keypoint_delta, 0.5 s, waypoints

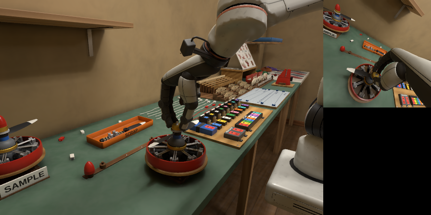R 45 202 519, -3 100 4, -58 -4 82, 16, tips 16 49 175, 34 84 177, 10 88 178, -14 61 79, -31 60 72. Base. Camera 334, 0 29 96, 100 -1 0

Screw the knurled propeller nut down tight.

R499502500489499511518500491t513535485i497485494m497480490r500500500l501500500 B500500500
